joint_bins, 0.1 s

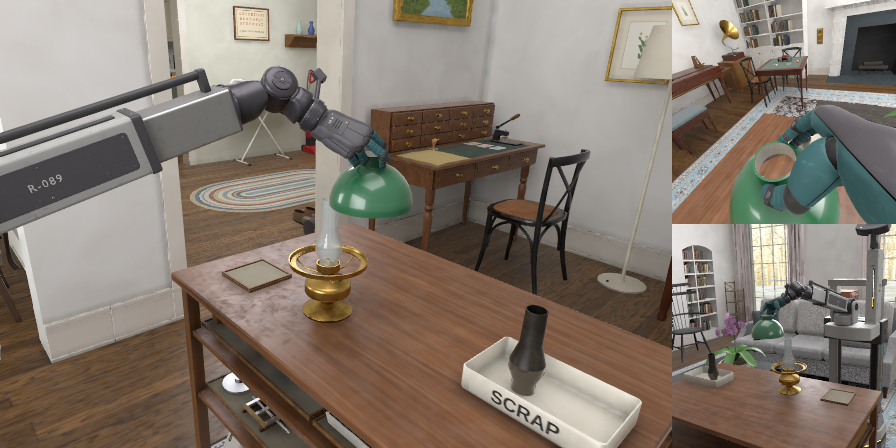R joints 2 106 135 147 60 -82, 810 -104 1180, 70 12 -71, 18 -98 0, 50, tips 15 13 123, 23 78 123, 6 78 123, -8 28 64, -17 31 56. Torso joints 636. Base. Camera 161 -825 1384, 58 74 -34, 79 -61 2

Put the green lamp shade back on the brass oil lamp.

121 129 124 125 129 132 97 128 128 128 128 128 128 128 128 128 128 128 128 128 128 128 128 128 128 128
